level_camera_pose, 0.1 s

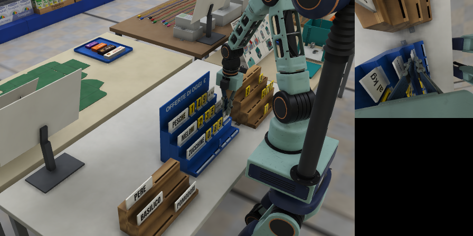R 218 924 1385, 0 100 0, 82 0 -57, 4. Base. Camera 1049, 0 57 82, 100 -1 0
R555731596500600500582500443004 B500500500

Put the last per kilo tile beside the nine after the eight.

R555732596500600500582500443000
